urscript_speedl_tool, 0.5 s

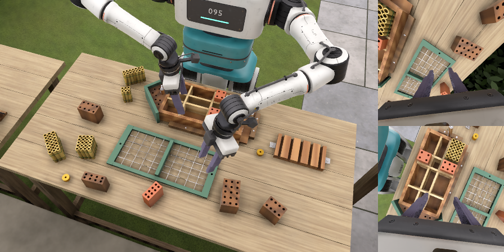R -19 904 716, 20 98 -1, -8 0 -100, 82. L 62 903 467, -22 97 -9, 39 0 -92, 48. Base. Camera 1029, 0 83 56, 100 -1 0

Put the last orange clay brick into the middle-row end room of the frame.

speedl(in_tool([-0.130, 0.077, -0.025, -0.22, -0.07, 1.21]), a=5) # right
rq_move(91) # right
speedl(in_tool([-0.257, -0.006, 0.081, -0.18, -0.21, -0.59]), a=5) # left
rq_move(160) # left
set_base([0.000, 0.000, 0.000])
